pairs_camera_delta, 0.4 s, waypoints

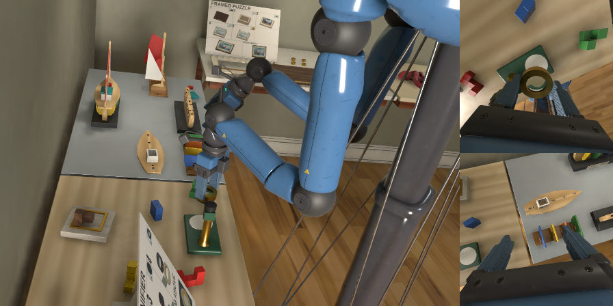R -67 -116 1546, -68 58 45, 1 -61 79, 94. L -63 100 1356, -17 86 49, 51 -35 79, 58. Base. Camera 895, 17 -86 -49

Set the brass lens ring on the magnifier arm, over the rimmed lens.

R: position x=+0 y=+0 z=+0 | L: position x=+0 y=+0 z=+0 rotation rx=+6.9 ry=-34.8 rz=-19.8 grip=+11 | base forward=+0 left=+0 turn_left=+0.0
